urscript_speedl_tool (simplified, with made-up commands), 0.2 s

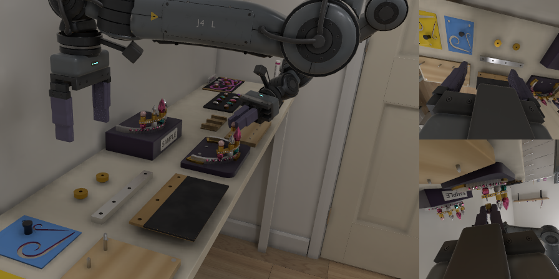R 94 348 955, -65 30 -69, 73 0 -68, 13. L -196 256 648, 0 100 0, 33 0 94, 94. Base. Camera 1247, 3 38 92, 100 -8 0

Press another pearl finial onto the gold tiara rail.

right: speedl(in_tool([0.016, -0.003, 0.004, 0.00, 0.02, -0.01]), a=5)
right: rq_move(255)
left: speedl(in_tool([0.000, 0.000, 0.000, 0.00, 0.00, 0.00]), a=5)
left: rq_move(0)
set_base([0.000, 0.000, 0.00])
